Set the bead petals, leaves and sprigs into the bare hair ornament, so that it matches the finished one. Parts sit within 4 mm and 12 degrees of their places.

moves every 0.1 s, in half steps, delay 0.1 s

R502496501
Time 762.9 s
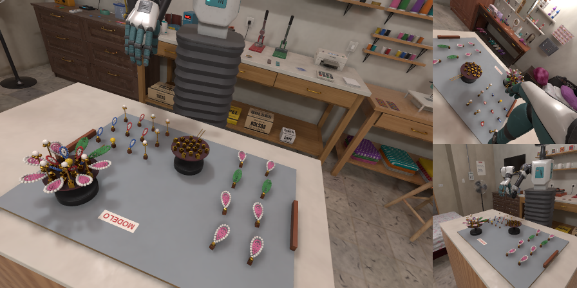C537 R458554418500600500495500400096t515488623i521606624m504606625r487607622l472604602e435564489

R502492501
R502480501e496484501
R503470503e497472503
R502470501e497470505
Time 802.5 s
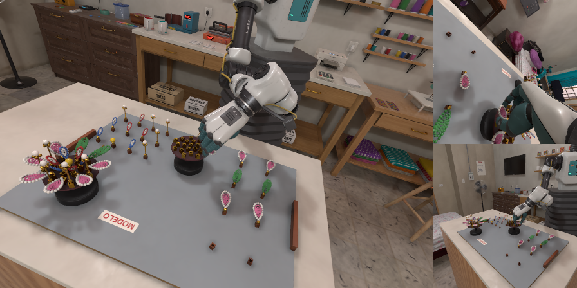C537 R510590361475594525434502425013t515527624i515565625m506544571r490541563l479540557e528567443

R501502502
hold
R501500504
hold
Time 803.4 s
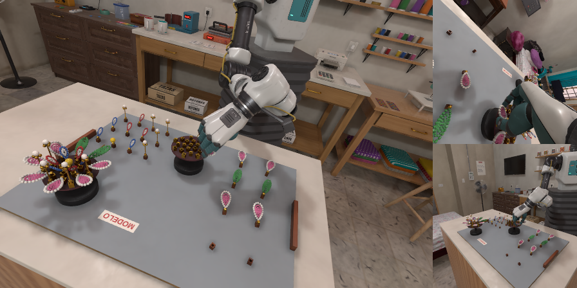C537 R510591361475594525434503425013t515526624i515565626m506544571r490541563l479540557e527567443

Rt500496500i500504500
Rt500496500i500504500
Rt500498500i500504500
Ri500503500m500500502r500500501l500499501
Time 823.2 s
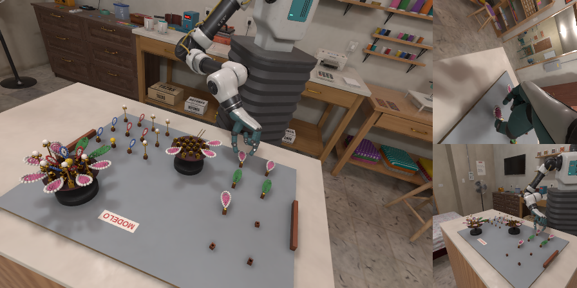C537 R539606386500591458599496490022t515521624i515572626m507544574r490540566l479539559e484563479

R502512501
R502510501
R502508499
R502504499
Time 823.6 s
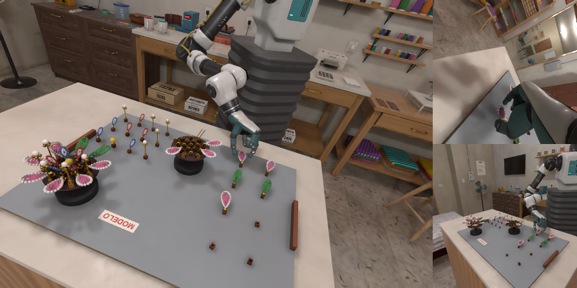C537 R539608386500591458599496490022t515521624i515572626m507544574r490540566l479539559e485564479

hold
hold
Rt500505500i500494500
hold
Ri500494500
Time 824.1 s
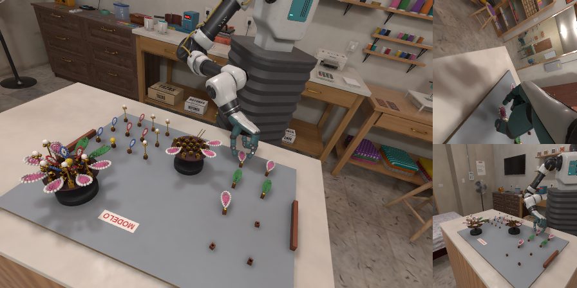C537 R539609386500591458599496490019t515523624i515569626m507544574r490540566l479539559e485564480

Rt499504500i500494500
Rt500499500i500498500
Rt500502500i500497499m500500499r500500499
Rm500500498r500500498l500500499
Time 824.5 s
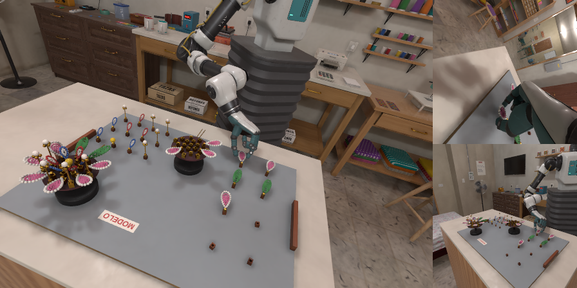C537 R539609386500591458599496490015t515524625i515565626m507544574r490540565l479539559e485564480

Rt500506499i500496499l500500498
Rm500500498r500500498
hold
Rt501504499i501496499l500500499
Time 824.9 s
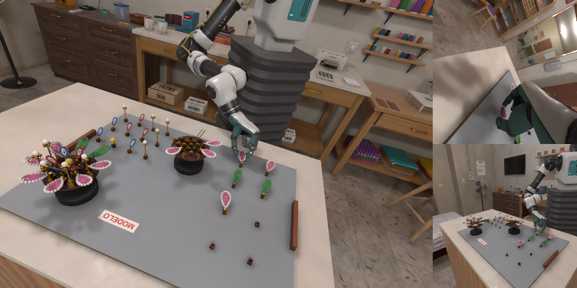C537 R539609386500591459599496490013t515526624i515565626m507544571r490540563l479539557e485564480

R502498499502500501500
R503498497507502502500
R505496496510502506500
R505494496
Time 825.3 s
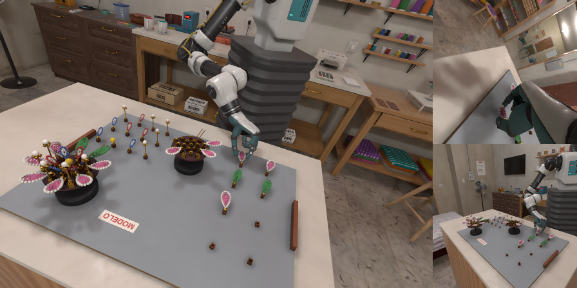C537 R539609386498593462599498489013t516526624i516564625m507544571r490540563l479539557e487565478

R504494499502500501500
R502492499
R502488501
R502482501
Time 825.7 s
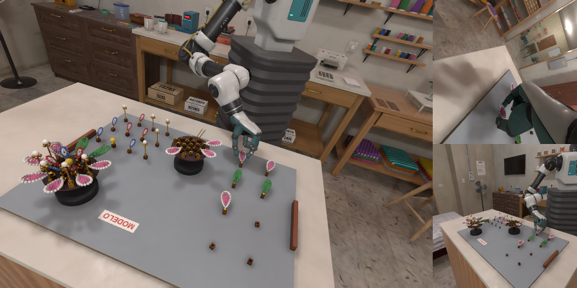C537 R539608386497593463599498489013t516527624i516564625m507544571r490540563l479539557e487565477

R502476501
R502468499
R501460496500498500500
R492454488500492500500
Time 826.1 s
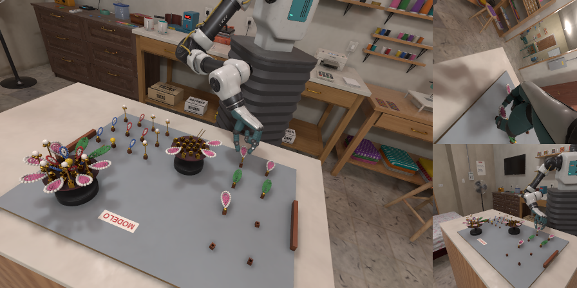C537 R539602386497593463599498489013t516527624i516564625m507544571r490540563l479539557e483562475

R481446476500486500500
R463442464502476501500
R450440456502468501500
R441440458500464500500
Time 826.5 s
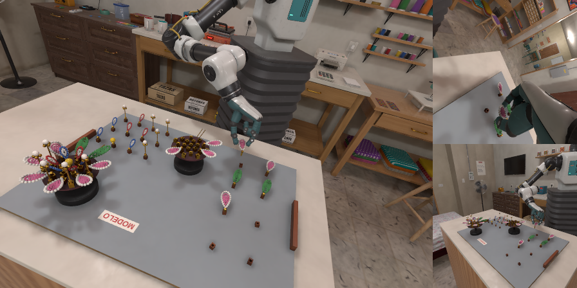C537 R532591379503593464600499505013t516527624i516564625m507544571r490540563l479539557e470546463

R437442466500462500500
R433450477502462499500
R432460486502462499500
R426478495500462500500
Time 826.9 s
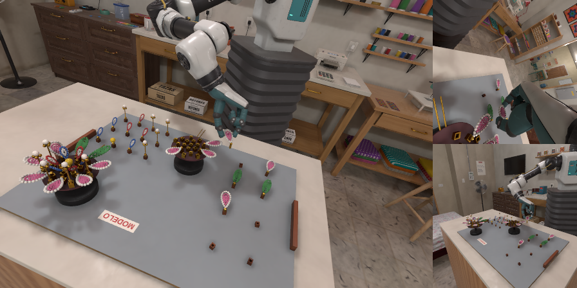C537 R520582374511593466596499529013t516527624i516564625m507544571r490540563l479539557e464532455

R422490503500460500500
R419496514502460499500
R419500522502462499500
R416510533501462502500
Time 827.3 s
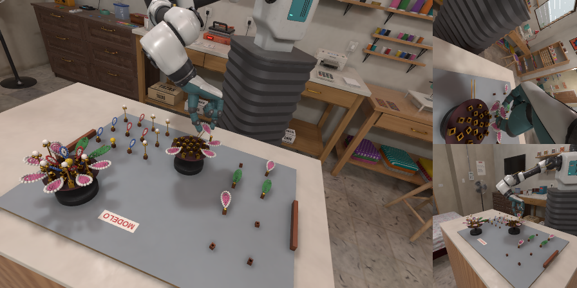C537 R501580376522593471582498557013t516527624i516564625m507544571r490540563l479539557e462525450

R417520539501464502500
R428526539501470502500
R446526531501476502500
R468518521501486502500
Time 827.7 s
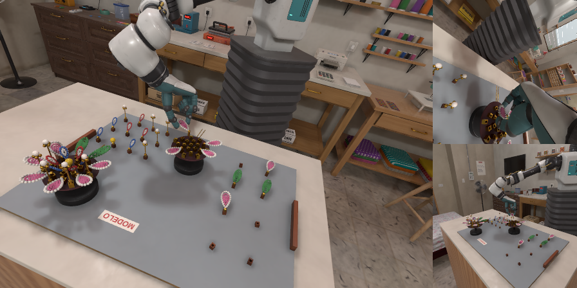C537 R486585383527593476568499573013t516527624i516564625m507544571r490540563l479539557e461523451

R491508511501494502500
R499502504
hold
hold
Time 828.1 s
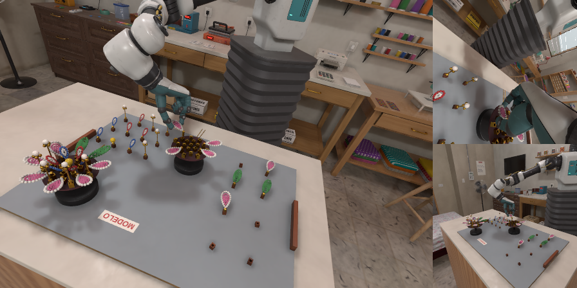C537 R484587384527593477566499575013t516527624i516564625m507544571r490540563l479539557e462524451

hold
hold
R503496503
hold
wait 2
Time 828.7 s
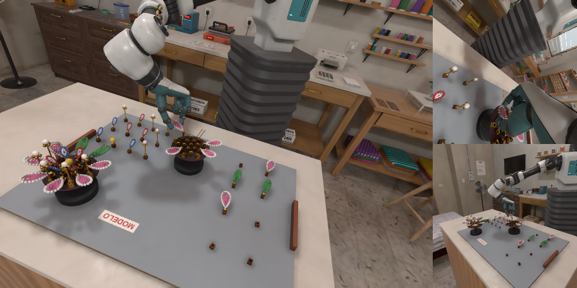C537 R484587384527594477566499575013t516527624i516564625m507544571r490540563l479539557e461524451

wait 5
R501500502501498498500
R499502502
R499506502501498496500
R499506502
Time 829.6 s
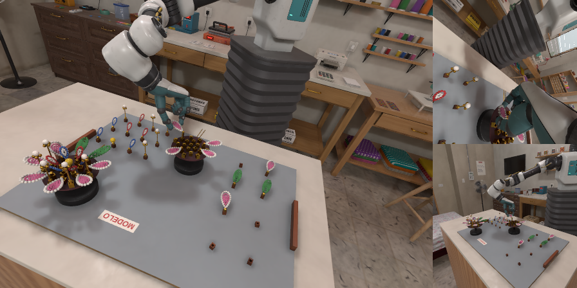C537 R484587384529593478565498576013t516527624i516564625m507544571r490540563l479539557e462525451

R501504502
R501502502
R503502503
hold
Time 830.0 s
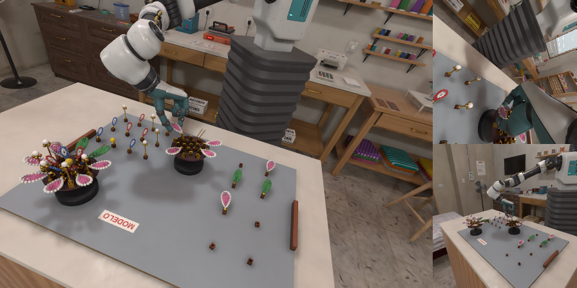C537 R484589384530593478565497576013t516527624i516564625m507544571r490540563l479539557e463527450

hold
R500498500
R502498501
R505498503
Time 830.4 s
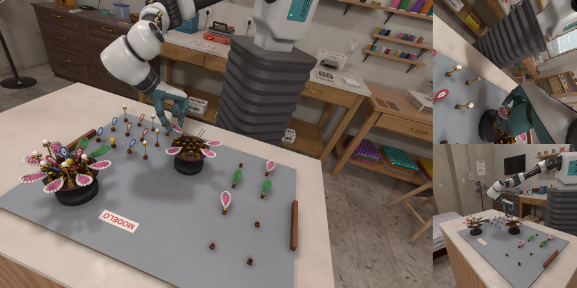C537 R484589384530593478565497576013t516527624i516564625m507544571r490540563l479539557e464528450

R505498503
R502500501
hold
hold
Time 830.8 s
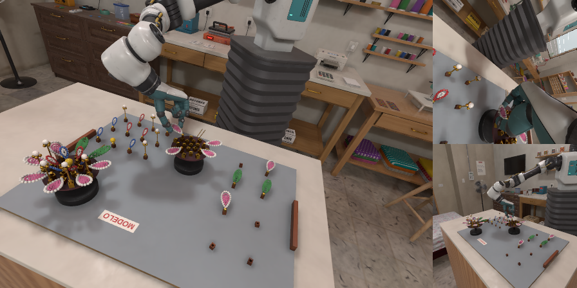C537 R484590384530593478565497576013t516527624i516564625m507544571r490540563l479539557e464528450

hold
R501498502
hold
R503500503
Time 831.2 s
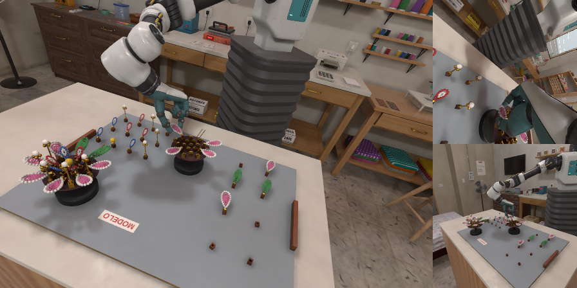C537 R484590384530593478565497576013t516527624i516564625m507544571r490540563l479539557e464528450

R503500503
R502502501
R502502501
hold
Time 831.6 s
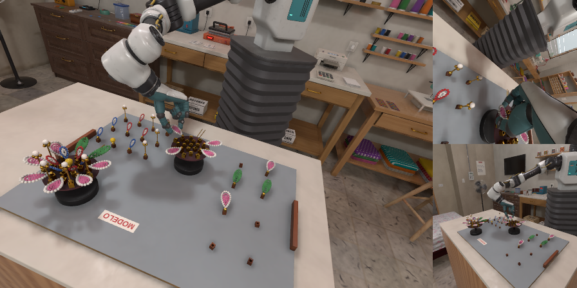C537 R484591384530593478565497576013t516527624i516564625m507544571r490540563l479539557e464529450

hold
hold
Rt500502500i500498500
Rt499500500i500499500
Rt500498500i500502500
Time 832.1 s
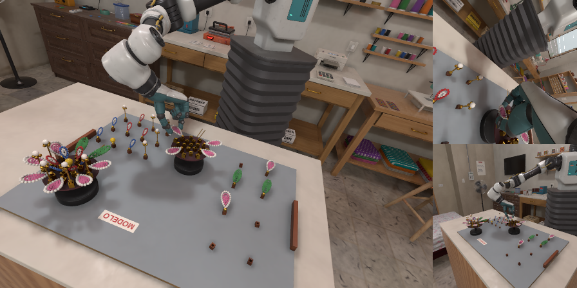C537 R484591384530593478565497576013t516526624i515565626m507544571r490540563l479539557e464529450

Rt500496500i500504500
hold
Rt500498500i500504500
Rm500500502r500500502l500500502
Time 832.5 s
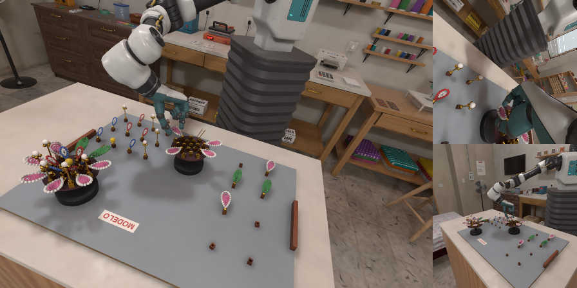C537 R484591384530593478565497576019t515523624i516569626m507544571r490540563l479539557e464529450

hold
R502494501
R502492501m499500502r500500502l500500501
R504484501
R507472502501502502500
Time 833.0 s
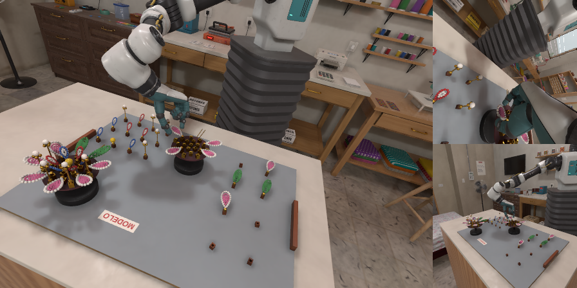C537 R484591384530593478565497576020t515523624i516570626m507544573r491540565l478539559e464529450

R519462501502508501500t499499500i499502500
R535458501503516503500
R554464500506524507500t500499500
R568476498508532508500t500499500
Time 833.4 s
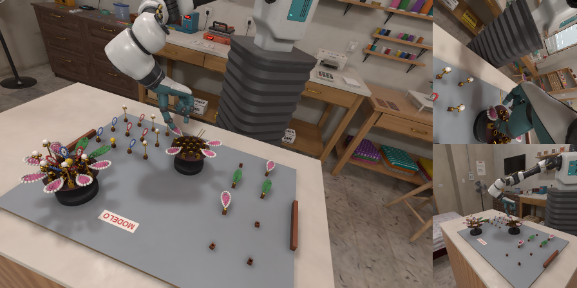C537 R487585384527594478569497572021t515522624i515572626m506544574r491540566l478539559e461523451

R576488496510536506500l501500501
R578492495510536506500
R578496495510536506500
R575496494510536506500
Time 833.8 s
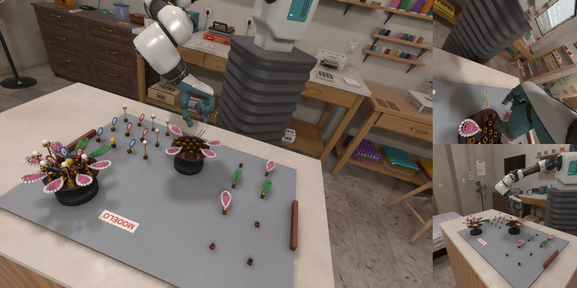C537 R501582383517596479584497554022t515521624i515572626m506544574r491540566l479539560e459519453

R577496493512536505500
R577496493511536503500
R575498494511536503500
R575498494513536503500
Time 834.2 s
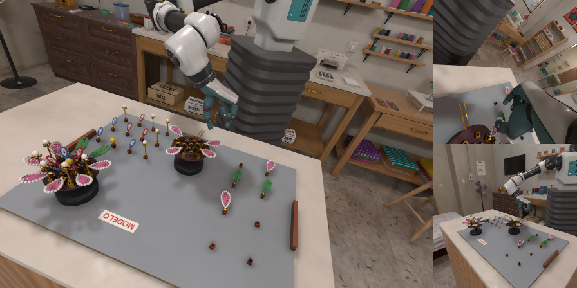C537 R517582382508598484595497530022t515521624i515572626m506544574r491540566l479539560e463529453

R575498494513534501500
R577498493513536501500
R575506494513536501500
R575520494512536499500
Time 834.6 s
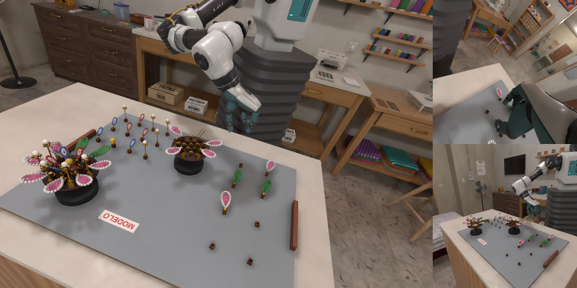C537 R534582380504600493600496501022t515521624i515572626m506544574r491540566l479539560e478550452

R575538494512536499500
R573552494512534499500
R573562494512534497500
R571564495512534497500
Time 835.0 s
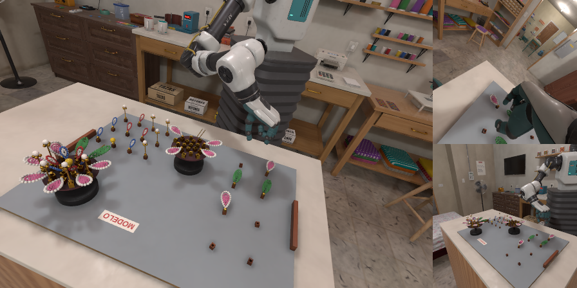C537 R547589379504600501598496479022t515521624i515572626m506544574r491540566l479539560e495563453

R563558495510530497500
R551548496506524498500
R533534499504516499500
R515518502502508499500
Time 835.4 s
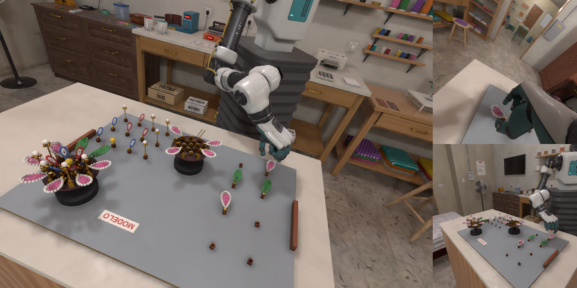C537 R561603378508599507590496457022t515521624i515572626m506544574r491540566l479539560e517573458

R504506501
hold
hold
hold
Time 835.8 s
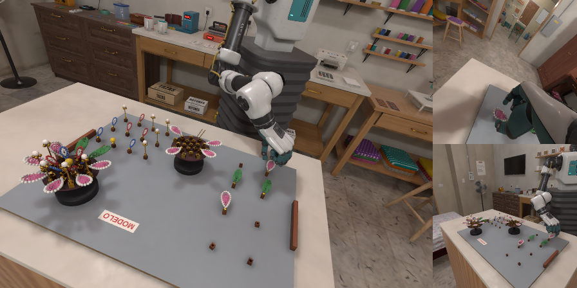C537 R562605378508599508589496455022t515521624i515572626m506544574r491540566l479539560e518573459

hold
hold
R502498501
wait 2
R501498502
R501502504500502500500
R501506504
R501508502
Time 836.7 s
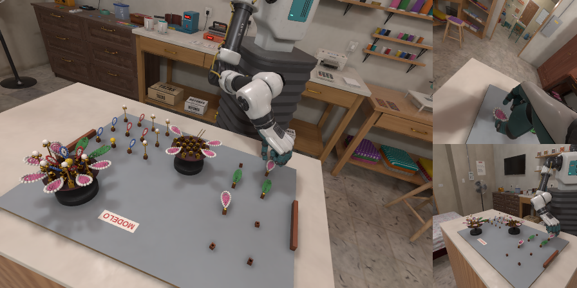C537 R562606378508599508589496454022t515521624i515572626m506544574r491540566l479539560e518573459

R501508502
R501508502
R502508501
R502506501
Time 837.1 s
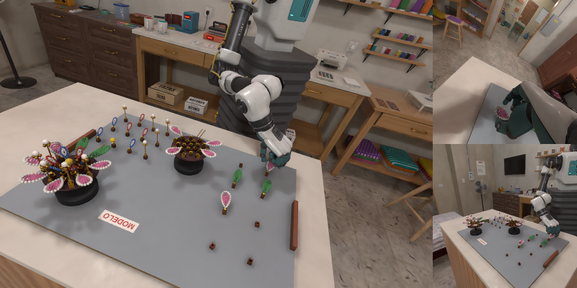C537 R562608378508599508589496454022t515521624i515572626m506544574r491540566l479539560e518574460

R502502501
R502500501
hold
Rt500505500i500494500
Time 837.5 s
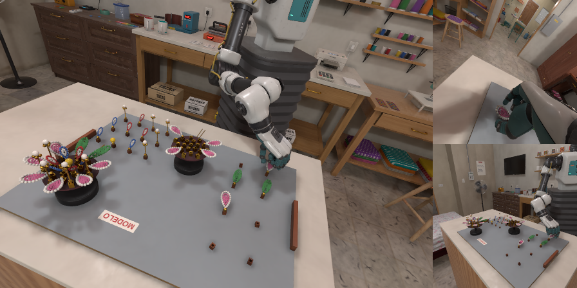C537 R562609378508599508589496454022t515521624i515572626m506544574r491540566l479539560e519574460

hold
R501498502i500494500
Rt500504500i500494500
Rt500499500i500498500
